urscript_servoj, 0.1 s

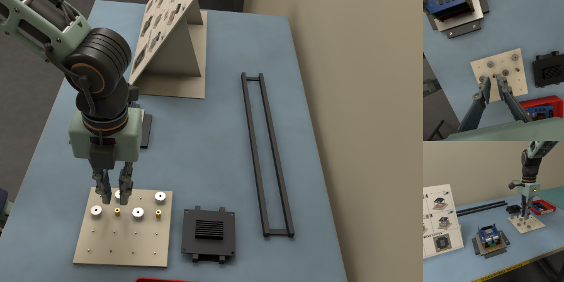R joints 4 17 -8 107 3 58 -102, 468 -79 74, -1 0 -100, 100 0 -1, 18. Torso joints 225. Base. Camera 585 -500 675, 6 68 -73, 100 1 9
servoj([0.0614, 0.2886, -0.1389, 1.8597, 0.0478, 1.0039, -1.7875])
rq_move(221)
set_torso([0.225])
set_base([0.000, 0.000, 0.0000])

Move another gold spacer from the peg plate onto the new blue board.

servoj([0.0402, 0.3003, -0.1593, 1.8758, 0.0525, 0.9734, -1.7899])
